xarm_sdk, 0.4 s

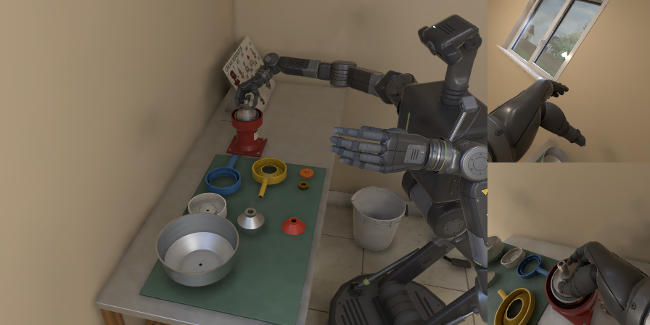R 497 -581 190, 16 75 -64, 97 -22 -1, 27, tips 15 18 125, 15 76 126, 7 44 73, -10 40 65, -21 39 59. L 415 308 601, 66 -75 -10, -72 -59 -36, 96, tips 15 12 123, 21 -106 124, 4 -106 125, -13 -107 122, -28 -104 102. Base. Camera 718 999 1064, -10 -80 -59, -99 15 -3
right.set_servo_cartesian([497.3, -581.3, 190.0, -178.8, -49.9, 76.1])
right.set_gripper_position(236)
right.move_thumb(15.1, 18.2, 124.7)
right.move_index(15.3, 75.9, 125.8)
right.move_middle(6.7, 43.8, 73.2)
right.move_ring(-9.8, 40.4, 64.7)
right.move_little(-21.1, 38.8, 59.2)
left.set_servo_cartesian([414.7, 307.6, 601.4, -105.5, -67.8, -124.3])
left.set_gripper_position(850)
left.move_thumb(15.0, 12.0, 123.1)
left.move_index(21.1, -105.6, 124.2)
left.move_middle(4.0, -106.2, 125.3)
left.move_ring(-12.6, -106.9, 121.5)
left.move_little(-28.2, -104.4, 102.2)
base.move(0.0, 0.0, 0.0)

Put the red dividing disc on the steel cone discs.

right.set_servo_cartesian([495.8, -585.5, 203.1, -178.9, -49.9, 76.2])
right.set_gripper_position(237)
right.move_thumb(15.2, 18.3, 124.7)
right.move_index(15.2, 76.3, 125.8)
right.move_middle(6.7, 43.8, 73.9)
right.move_ring(-9.8, 40.3, 65.2)
right.move_little(-21.2, 39.0, 58.7)
left.set_servo_cartesian([414.8, 307.6, 601.4, -105.5, -67.9, -124.2])
base.move(0.0, 0.1, 0.0)
